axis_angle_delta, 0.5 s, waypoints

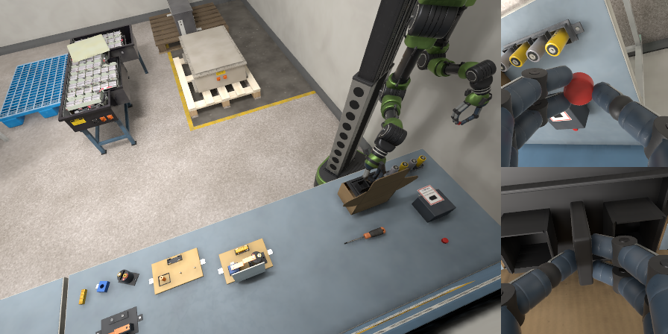R 224 -552 180, 27 -4 -96, 42 90 8, 6, tips 0 -12 144, 12 11 146, -12 11 146. L 371 -44 258, 1 -37 -93, 82 53 -20, 15, tips 0 14 145, 12 -18 147, -12 -18 147. Base. Camera 304 -1338 1196, -45 37 -82, 72 69 -7

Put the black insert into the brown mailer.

right position: -0.1 -0.1 -7.3; gripper: 0.0; thumb: 0.0 2.1 -1.1; index: 0.0 -2.0 -1.0; middle: 0.0 -2.1 -1.0
left position: 0.0 0.0 0.0; gripper: 0.0; thumb: 0.0 -0.8 -0.3; index: 0.0 0.8 -0.2; middle: 0.0 0.7 -0.2
base: 0.0 0.0 0.0
